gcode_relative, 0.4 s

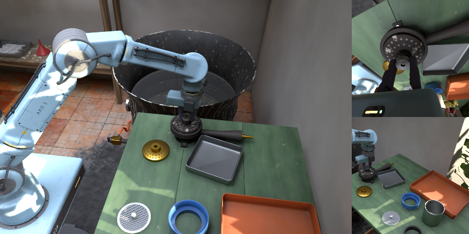R 567 290 93, 0 -1 -100, 99 -13 1, 28. Camera 613 -446 759, -10 73 -67, 99 13 0

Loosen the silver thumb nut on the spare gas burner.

G91 G1 X-4.1 Y10.8 Z-0.8 A0.1 B0.1 C49.7 S0.0
